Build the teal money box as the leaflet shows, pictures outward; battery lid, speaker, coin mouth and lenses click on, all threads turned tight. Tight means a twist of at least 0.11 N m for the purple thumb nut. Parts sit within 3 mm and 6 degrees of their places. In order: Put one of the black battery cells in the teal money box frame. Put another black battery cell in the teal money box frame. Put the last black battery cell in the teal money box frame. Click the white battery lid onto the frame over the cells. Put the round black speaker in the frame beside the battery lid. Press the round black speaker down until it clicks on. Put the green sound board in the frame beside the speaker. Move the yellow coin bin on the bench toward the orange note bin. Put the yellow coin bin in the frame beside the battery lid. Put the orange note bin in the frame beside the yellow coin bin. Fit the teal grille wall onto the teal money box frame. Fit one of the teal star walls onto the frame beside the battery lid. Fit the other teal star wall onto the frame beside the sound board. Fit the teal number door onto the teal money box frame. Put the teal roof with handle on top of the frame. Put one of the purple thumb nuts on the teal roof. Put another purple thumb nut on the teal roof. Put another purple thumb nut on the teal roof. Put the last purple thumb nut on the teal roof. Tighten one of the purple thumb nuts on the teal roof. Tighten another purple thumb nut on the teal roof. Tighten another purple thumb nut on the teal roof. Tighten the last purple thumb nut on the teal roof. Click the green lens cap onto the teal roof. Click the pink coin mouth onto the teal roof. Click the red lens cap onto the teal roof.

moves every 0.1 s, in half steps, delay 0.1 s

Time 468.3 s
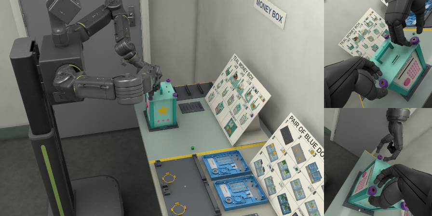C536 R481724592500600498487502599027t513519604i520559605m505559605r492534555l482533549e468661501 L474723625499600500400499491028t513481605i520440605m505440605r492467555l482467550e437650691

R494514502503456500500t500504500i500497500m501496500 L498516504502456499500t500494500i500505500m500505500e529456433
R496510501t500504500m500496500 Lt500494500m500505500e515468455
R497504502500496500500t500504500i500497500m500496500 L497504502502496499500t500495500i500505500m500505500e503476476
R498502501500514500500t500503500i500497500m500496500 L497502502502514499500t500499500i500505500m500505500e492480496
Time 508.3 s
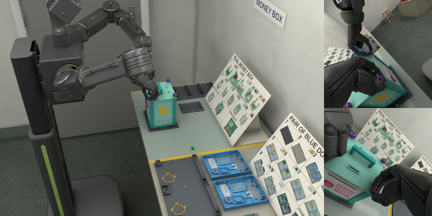C536 R481726592500600500600500508012t508527604i521551605m505552604r492535547l482535543e473645526 L474726627500600501488499599012t516470604i520443605m504448604r492466552l483467547e428665704

Lt496484494i499510498m501505498r500500498l500500498
L495498496500512500500t496483493m501506497r500500498
Lr500500498l500500498
Lt495483493r500499498l500499498
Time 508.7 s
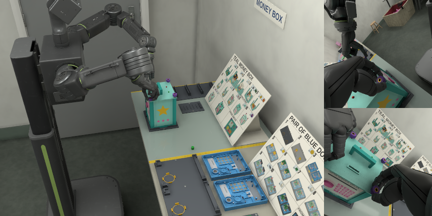C536 R481726592500600500600500508012t508527604i521550605m505552604r491535547l482535543e473645526 L474726626500600500503500600012t516470604i520444605m504447604r492466550l482467545e429666703

hold
hold
R498498497500494500500t500510497i499496498m500497499 L495498496502494499500t497491497i499504499m500503499
R498498497500486500500t500501500i500499500m500499500 L495498496502488499500t501500500i500500501m500501500r500501501l500501501
R498500497500484500500t500499500i500501500m500501500 L493498497502484499500t500501500i500499500m500499500
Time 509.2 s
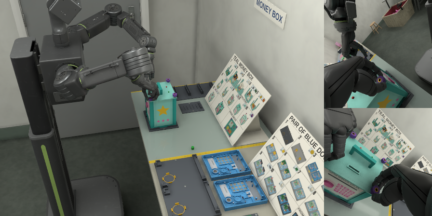C536 R481726592500600499600500509012t508526604i521551605m505552605r491535547l482535543e473645525 L474726626500600500501500600012t516471604i520444605m504447604r492465548l482466543e429665704

R498498497500484500500t500498500i500501500m500502500 L492496499503486500500t500501500i500498500m500498500
R498486497t499498500i500502500m500503500 L493486497t499501500i500497500m500497500
R499472498t499498500i500502500m500503500 L494472499t500502500i500496500m500497500
R497464500t501493500i499507500m500507500r500500501l500500502 L496464498500498500500t498508500i500495500m501493500r500500502l500500501
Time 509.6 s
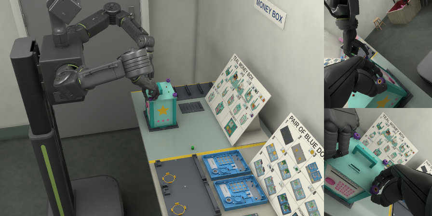C536 R481725591500600499599501517018t509524604i521554605m505555605r491535547l482535543e472644522 L473725626500600501494499600018t516474605i520441606m504444605r492466549l482467544e427663704

R500462500t502498500i499503500m500501500l500499503 L499462498t497505500i500501500m501497500r500500503l501500503
R511460502t503495500i499506500m500504500r500499505e485476489 L507458500t497507500i500499500m501496500r500501503
R532456507t503497500r500500504l500499504e485478489 L519456503r500500502l500500501
R564470514m501503500r500499502e495492496 L547462508r500500502l500500501
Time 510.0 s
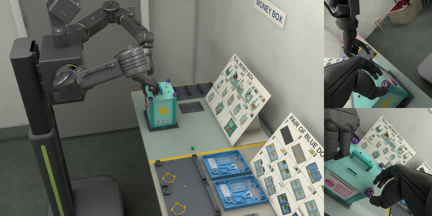C536 R482719592500600499598501517027t511519605i520559605m505559605r491535550l482534545e469640521 L474719626500600500493500600028t514480605i520440606m505440605r492467552l482467547e427661704

R594488522r500500502e507510507 L576474515r500500502l500500501
R612506524l500500501e516522516 L599484519
R616512526l501500501e520526525 L607492520r500500502l500500501
R598512522r500500502l501500501e519524523 L603498521l500500501
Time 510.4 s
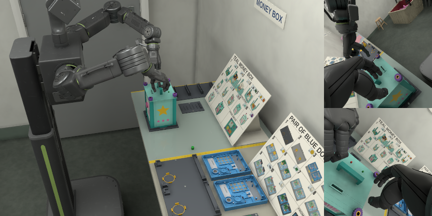C536 R497717595499600499598501517031t512517604i520561605m506561605r491535553l481533548e471643522 L486714629499600500493500600031t513482605i520439606m505439605r492467554l482467548e433662699

R575508516e515520521 L591506519l500500501
R543504509l500500501 L565518513l500500501
L539528507l500500501
Rr500499501 L517524503l500500502
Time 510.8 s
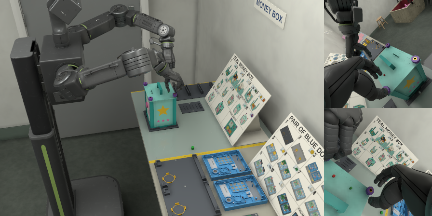C536 R509719598499600499598501517031t512517604i520561605m506561605r491535554l482533549e473645525 L501716632499600500494500600031t513482605i520439606m505439605r492467555l482467549e440665693

hold
R497500500502500499500
hold
hold
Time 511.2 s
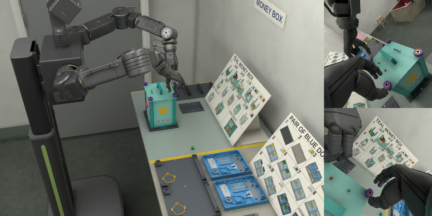C536 R509719598500600500598500517031t512517604i520561605m506561605r491534555l482533550e473645525 L502718632500600500493500600031t513482605i520439606m505439605r492467555l482467550e440666693

hold
R499514498500498500500t501503500i500499500 L497514500500498497500t500497499i500503499
R500528497t501508499i499497500m500497500r500500499 L494530499500496497500t500493499i499505499m500503500r500499499l501500499e500510503
R500538497t501502500i500499500m500499500r501500500 L494538499t500498500i500502500m500501500r500499500e501516502
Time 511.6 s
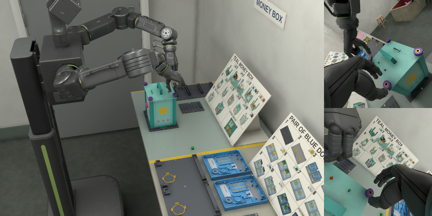C536 R510721598500600500598500518028t513520604i520560605m506561605r491534555l482533550e473646525 L502721632501600501493499600027t513480604i520441605m505439605r492467555l482467550e440667693

R499536498t501507498i500496499m500496499r500500499 L497536500t500494499i500503499m500503499r500499499e503512498
R497524500502496499500t500497500i500501500m500500501r500500501 L497524500500496500500t499503500i500498500m500500501r500500501
R499510498502492499500i500501500 L497510500500492500500
R499490498502480499500t499495501 L496490498500480500500m500499501
